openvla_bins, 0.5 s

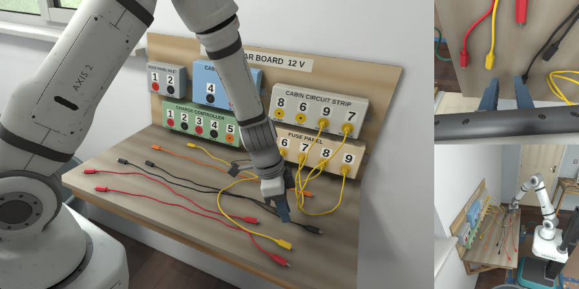R 167 168 692, 35 86 37, 20 -45 87, 24. Camera 547, 6 -88 -48

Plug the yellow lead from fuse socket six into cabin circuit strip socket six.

128 160 119 125 179 156 55
